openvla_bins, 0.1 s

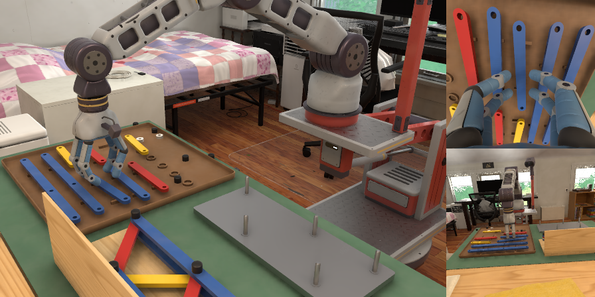R -267 53 983, -1 91 42, -71 29 -64, 29, tips 18 -23 147, 18 22 147, -18 23 147, -18 -23 147. Base. Camera 508, 1 -91 -42

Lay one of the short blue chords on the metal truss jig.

128 129 128 128 128 128 59 128 128 128 128 128 128 128 128 128 128 128 128 128 128 128
